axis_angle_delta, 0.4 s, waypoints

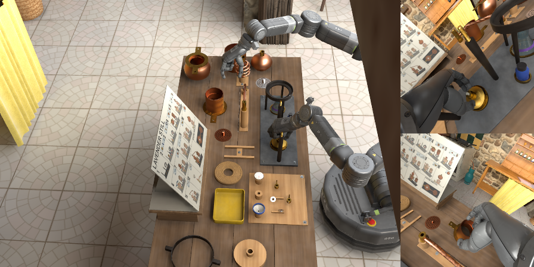R 732 -195 232, 4 26 -96, 100 -2 3, 34, tips 15 13 124, 15 81 126, 6 43 75, -10 40 66, -21 39 60. L 555 44 68, 3 -2 -100, -90 43 -4, 29, tips 15 -25 125, 24 -69 125, 6 -69 125, -10 -41 65, -21 -39 59. Base. Camera 942 1357 1636, -2 -66 -75, -99 10 -5

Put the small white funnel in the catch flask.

right position: 0.0 0.0 0.0; rotation: -1.00 0.04 0.02 0.1; gripper: 3.5; thumb: 0.0 0.0 0.0; index: 0.0 0.0 0.0; middle: 0.0 0.0 0.0; ring: 0.1 0.0 0.0; little: 0.1 0.0 0.0
left position: 0.0 0.0 2.0; gripper: 3.0; thumb: 0.0 0.0 0.0; index: 0.0 -0.1 0.0; middle: 0.0 0.0 0.0; ring: 0.0 0.0 0.1; little: 0.0 0.0 0.0
base: 0.0 0.0 0.0
